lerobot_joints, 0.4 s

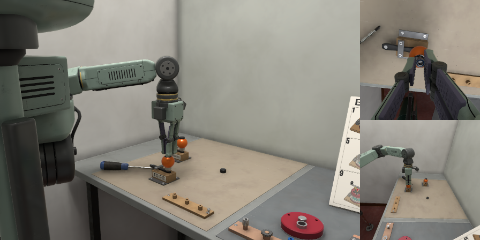R joints -60 101 78 111 75 97 -49, 673 24 106, 0 0 -100, -7 -100 0, 13. Torso joints 586. Camera -93 -492 409, 83 51 -22, 52 -85 0
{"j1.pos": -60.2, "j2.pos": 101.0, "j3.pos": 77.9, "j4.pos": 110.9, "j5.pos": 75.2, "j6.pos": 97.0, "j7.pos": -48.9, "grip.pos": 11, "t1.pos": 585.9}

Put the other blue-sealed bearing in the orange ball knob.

{"j1.pos": -60.3, "j2.pos": 100.5, "j3.pos": 78.6, "j4.pos": 111.3, "j5.pos": 75.8, "j6.pos": 96.5, "j7.pos": -49.0, "grip.pos": 7, "t1.pos": 585.9}
